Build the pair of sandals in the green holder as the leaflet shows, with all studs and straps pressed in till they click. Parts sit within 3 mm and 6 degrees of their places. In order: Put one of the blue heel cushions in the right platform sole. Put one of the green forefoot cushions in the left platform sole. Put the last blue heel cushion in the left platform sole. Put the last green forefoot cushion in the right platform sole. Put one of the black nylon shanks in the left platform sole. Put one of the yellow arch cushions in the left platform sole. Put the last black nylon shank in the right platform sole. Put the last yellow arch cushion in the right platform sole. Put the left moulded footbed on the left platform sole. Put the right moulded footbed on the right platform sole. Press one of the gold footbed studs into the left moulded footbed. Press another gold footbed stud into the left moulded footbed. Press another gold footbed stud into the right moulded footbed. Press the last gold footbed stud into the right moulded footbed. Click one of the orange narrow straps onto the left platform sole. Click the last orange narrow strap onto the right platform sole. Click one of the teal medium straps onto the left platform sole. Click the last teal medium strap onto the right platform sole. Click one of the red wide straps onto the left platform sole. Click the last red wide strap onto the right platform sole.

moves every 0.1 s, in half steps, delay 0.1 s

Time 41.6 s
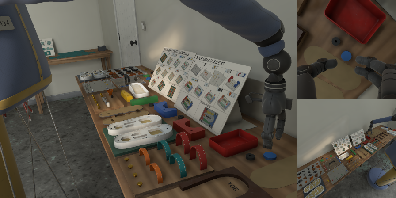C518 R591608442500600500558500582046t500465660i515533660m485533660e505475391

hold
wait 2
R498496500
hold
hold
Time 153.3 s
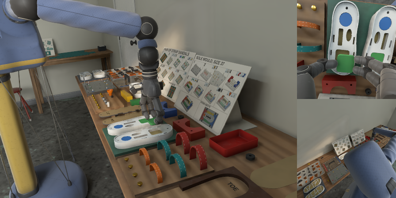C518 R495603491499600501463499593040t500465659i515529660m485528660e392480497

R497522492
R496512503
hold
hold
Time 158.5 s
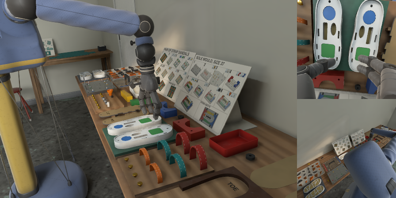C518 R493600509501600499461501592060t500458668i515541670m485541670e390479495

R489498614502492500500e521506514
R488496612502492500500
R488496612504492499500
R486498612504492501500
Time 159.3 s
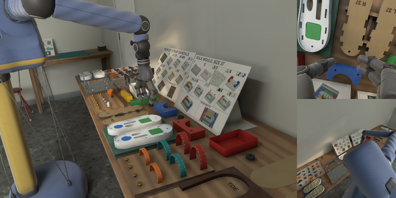C518 R489600557501600500451500587061t500458668i515540669m485541670e400479501

R488498612502492500500
R488496612502492500500e554494537
R488496612502492500500e558490540
R489496614502494500500
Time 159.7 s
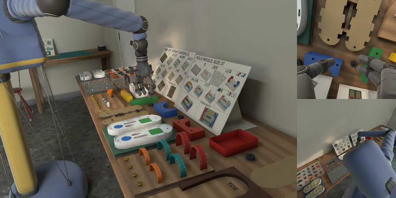C518 R486600581502600501446500584061t500458668i515540669m485541670e410478508

R488496612502494500500
R486496610502492500500
R486496612502492500500
R488498612502492500500e562496562
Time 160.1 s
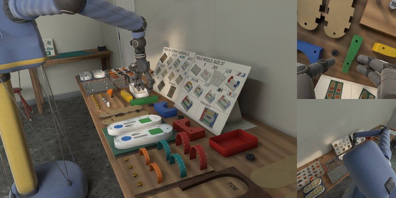C518 R484600604502600502442500581061t500458668i515540669m485541670e423477519

R489498614502492500500e561492568
R489496614502492500500e560496570
R486496612502492500500e558502571
R486496612502492500500e555502575
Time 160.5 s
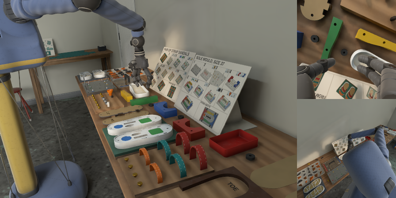C518 R482601628502600502437500578061t500458668i515540669m485541670e436476534

R488496612502494500500e553500580
R488498612502494500500e552502582
R488496610502492500500e548504583
R488496612502492498500e545502587
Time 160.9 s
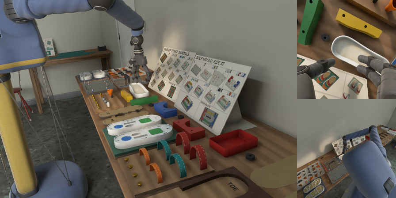C518 R479601655502600503433499574061t500458668i515540669m485541670e450476556

R488496612502492498500
R488498612502492500500
R488496612502494500500
R490496612500494498500e533504602
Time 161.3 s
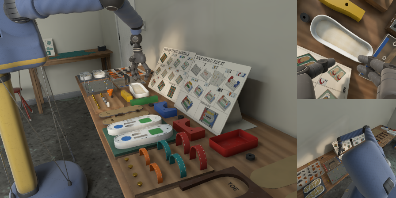C518 R478601676502600504429499571061t500458668i515540669m485541670e457476572

R494498611500492498500e530504604
R503496613502492500500e525504603
R508496610502492500500e521506602
R516496609502492498500e517506603
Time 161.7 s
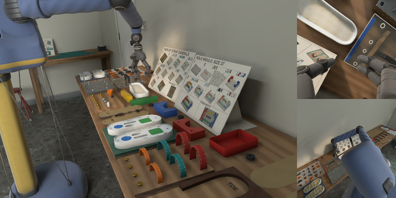C518 R478601700502600504426499567061t500458668i515540669m485541670e463477594

R520498610502492498500e511508604
R524496609502494498500
R526496609502494498500
R526498609502492498500
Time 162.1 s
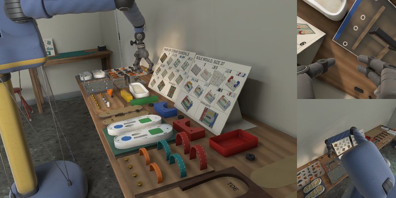C518 R483601726502600504422499563061t500458668i515540669m485541670e465478622

R526496607502492498500
R524496607502492498500e490506610
R526498607501494496500e484506613
R526498607501494496500e478510612
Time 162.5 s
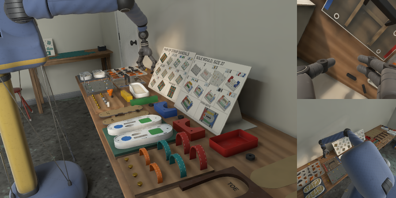C518 R488601747502600505419499558061t500458668i515540669m485541670e464478640

R526498605501492496500e474516615
R522500596502494498500e471516607
R518504576502496498500e472516589
R511510549
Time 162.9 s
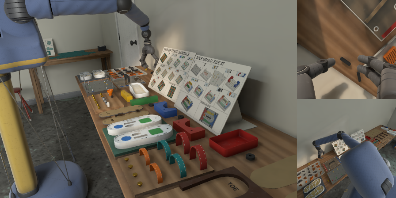C518 R494601768503600505416499555061t500458668i515540669m485541670e458480664

R504516522
R499518504
hold
hold
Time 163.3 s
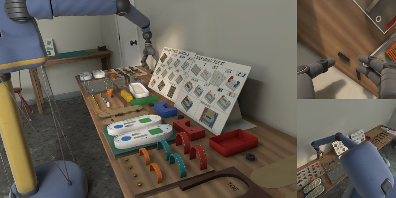C518 R495605772503600506416500554061t500458668i515540669m485541670e456483671

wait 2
R498498500
R498498498
hold
R498498498
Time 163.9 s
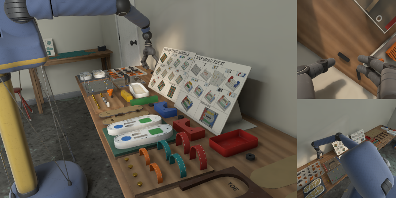C518 R495605772504600506416500554061t500458668i515540669m485541670e456483671

hold
hold
R505512503
R513528504
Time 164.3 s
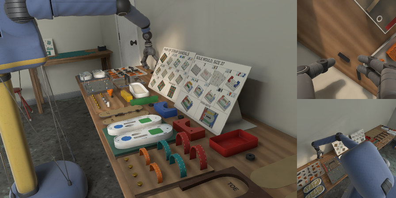C518 R495605772504600506416500554061t500458668i515540669m485541670e456483671

R513542504500500498500
R509546504
R501538504
R498526500
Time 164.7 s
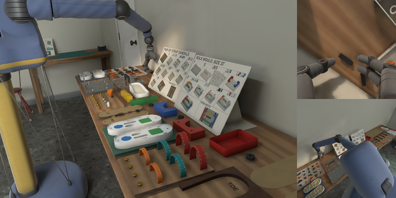C518 R498615773504600505416500554061t500458668i515540669m485541670e454489674

R498510498
hold
hold
hold
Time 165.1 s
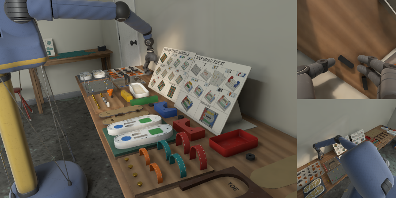C518 R498618773504600506416501554061t500458668i515540669m485541670e453491675

R498498502
R498502502
R496504503
R496504503
R498504500
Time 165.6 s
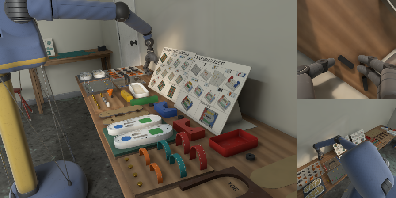C518 R498618773504600506416501554061t500458668i515540669m485541670e453492675

R498504500
R496504501
R496496501
R498496498500500500500i500501501
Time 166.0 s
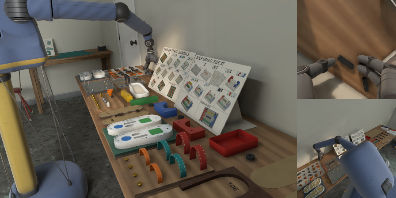C518 R499619773504600506416500554060t500458668i515540668m485541670e453493676

R498496500
hold
hold
hold
R494506499t500504496i500495493m500495493
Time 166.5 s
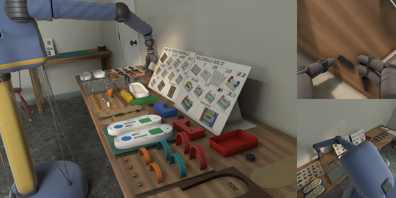C518 R499619773504600506416500554061t500457668i515541669m485541670e453493676

R494514499t500505493
R496514499t500505493i500495492m500495492
Ri500496496m500496496
Ri500496498m500496498
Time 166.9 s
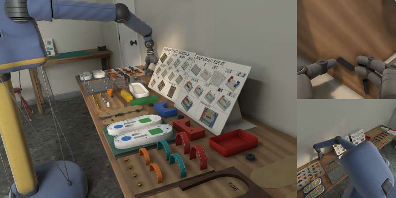C518 R498621773504600506416501554050t500462661i515535661m485535662e453494676

Rt500501498i500496499m500496499
Rt500502499i500495500m500494500
R498494498t500503499i500495500
Rt500504500i500495500m500495500
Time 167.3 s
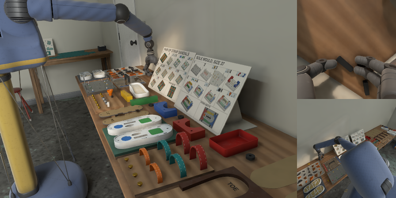C518 R498622773504600506416500554042t500465658i515529660m485529660e453494676

Ri500495500m500494500
R496496501t500505500i500495500
Rt500506500i500495500m500495500
Ri500495500m500495500
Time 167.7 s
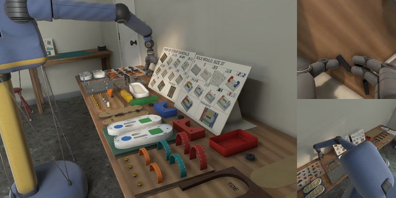C518 R498621773504600506416500554032t500469658i515524660m485524660e453494676

R498494500t500504500i500495500m500495500
Rt500504500i500495500m500495500
Rt500504500i500495500m500495500
Rt500505500i500495500m500495500
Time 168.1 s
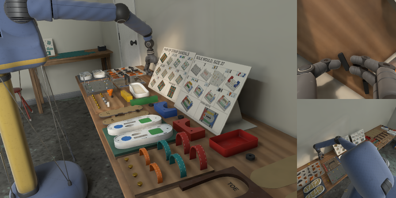C518 R498621773504600506416500554021t500475659i515518660m485518660e453494676

Rt500505500i500495500m500494500
Rt500505500i500495500m500494500
Rt500505500i500495500m500494500
Rt500505500i500495500m500494500
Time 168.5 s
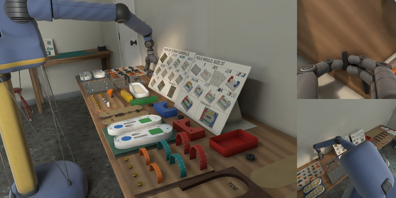C518 R498621773504600506416500554009t500480659i515512660m485512661e453494676

Rt500499500i500498500m500499499
Rt500503497i500498498m500497497
Rt500503497
Rt500505498i500497498m500496498
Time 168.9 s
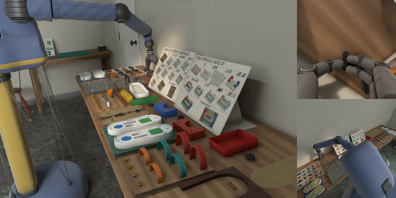C518 R498621773504600506416500554007t500481658i515511660m485510660e453494676

Ri500497499m500496499
R496494501t500505498
R496480501t500506498i500496499m500495498
R498462498
R497436492t500507497i500495498m500494497
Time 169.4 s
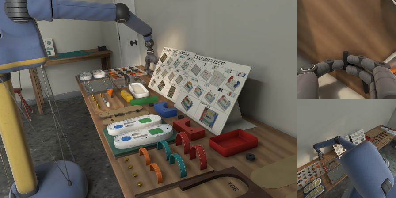C518 R498620773504600506416500554007t500481659i515511660m485510661e453493675

R492420481
R483418454500502502500t500508496i500494497m500493496
R474434425500504502500
R470460404500506502500e532472398
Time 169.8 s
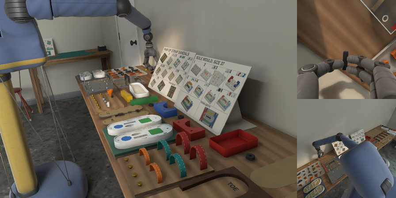C518 R497605768504600506416500555006t500482659i515510660m485510661e458484666

R466482394498508502500t500509495i500493497m500492496
R464494393498508502500
R462498391498508502500t500510494i500493496m500491495
R463500391498510502500
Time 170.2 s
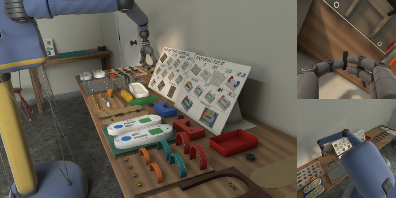C518 R491600747505600506419500559006t500482660i515510661m485510661e464479642

R463498389498510502500
R463500391498508502500
R463500391498508502500
R465500390498508502500
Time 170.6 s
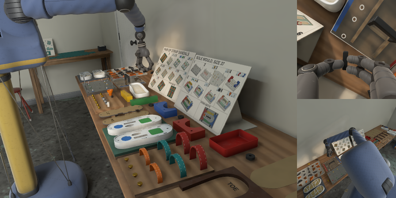C518 R484600724505600506423500564006t500482660i515510660m485510661e465479617

R467498390498508502500
R471498389498508502500
R475498389500508500500
R481498388500508500500e475486397
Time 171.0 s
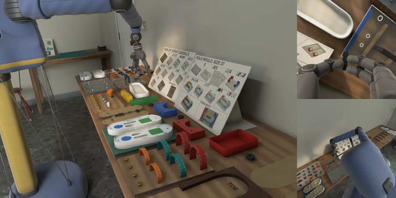C518 R477600700505600505427500569006t500482660i515510660m485510661e463480594

R485496387498510502500e472482402
R490496390498510502500e468492402
R491498388498508502500e461500399
R493496387498508500500
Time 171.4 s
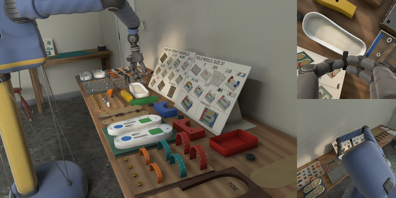C518 R475600676505600505432500573006t500482660i515510660m485510661e457477571

R491496388498508500500
R489500388498508500500
R493496387500508500500
R493496387500508500500e437498404
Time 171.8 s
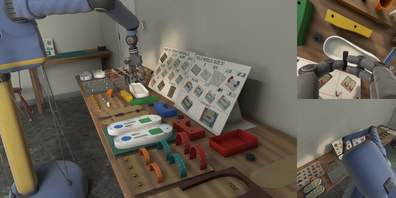C518 R474600652505600504436500577006t500482660i515510660m485510661e446477549

R493496387498510500500e435496410
R492496390498510500500e431504413
R491496388498508500500e427504416
R493498387500508500500e422506419
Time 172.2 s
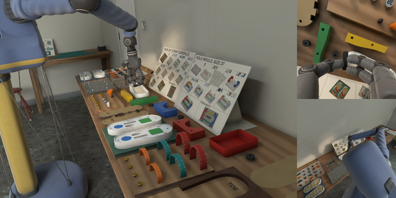C518 R473600627506600504442500581006t500482660i515510660m485510661e432477529

R493496387500508500500e421504423
R491498388498508500500
R491498388498508500500
R493496387498510500500
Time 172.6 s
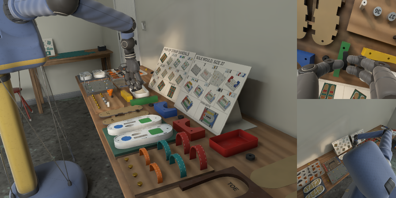C518 R472600603506600504446500584006t500482660i515510660m485510661e415478512

R493496387498510500500
R492496390500508498500
R491496388500508498500
R491496388498508500500
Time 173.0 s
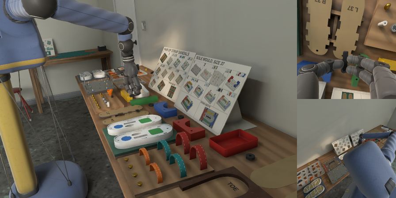C518 R471600579506600504452500588006t500482660i515510660m485510661e398479500

R494496389498508500500e429508466
R494496389498508498500
R493496387500510498500
R491498388498510500500
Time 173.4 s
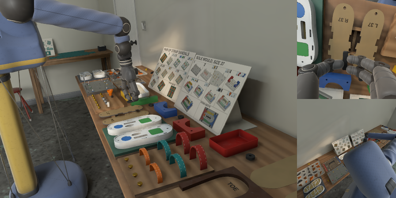C518 R470599554506600503457500590006t500482660i515510660m485510661e382481491

R491496388498508500500
R492500390498508498500e450506483
R492504394500508498500e457506486
R495516416500506500500e474504493
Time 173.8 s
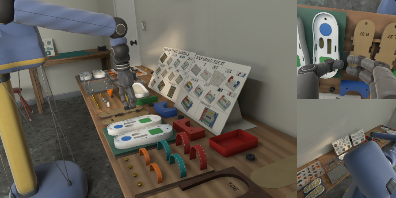C518 R469600530506600503463500593006t500482660i515510660m485510661e369481487

R495526440498504500500e496502499
R499530472
R499526492498500498500
R498512502t500511493
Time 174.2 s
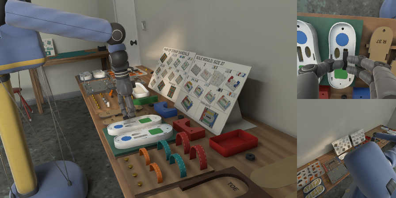C518 R469605516506600503466500594006t500482660i515510660m485510661e366482486

hold
hold
hold
R498498500
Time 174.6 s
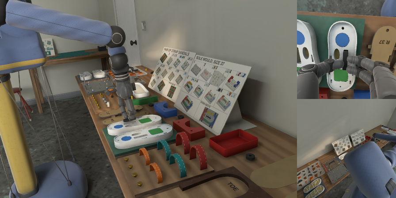C518 R469607516507600502466500594006t500482660i515510660m485510661e366481486

hold
R498498502
hold
R498496502
